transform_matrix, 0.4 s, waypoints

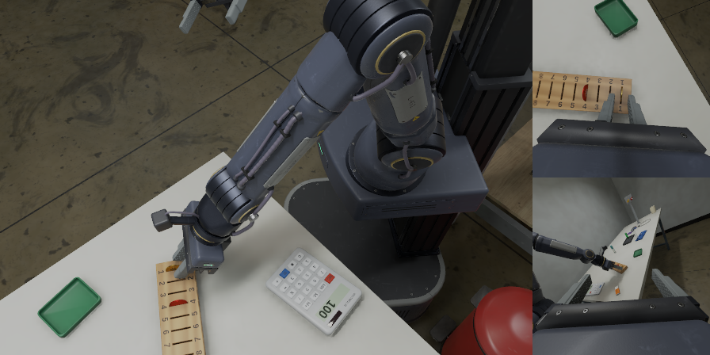R 398 -72 241, 39 91 -17, 79 -42 -44, 110. L 473 340 40, 50 5 -86, 11 -99 1, 23. Camera 336 722 817, -3 -58 -81, -100 8 -2
right matrix: 0.465 0.795 0.390 0.398 -0.038 -0.422 0.906 -0.072 0.884 -0.436 -0.167 0.241; gripper: 0.110
left matrix: 0.859 0.113 0.500 0.473 0.101 -0.994 0.053 0.340 0.503 0.005 -0.864 0.040; gripper: 0.023

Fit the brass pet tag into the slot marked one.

right matrix: 0.464 0.795 0.390 0.398 -0.038 -0.422 0.906 -0.072 0.885 -0.435 -0.166 0.241
left matrix: 0.861 0.112 0.496 0.474 0.095 -0.994 0.060 0.340 0.500 -0.004 -0.866 0.046; gripper: 0.028
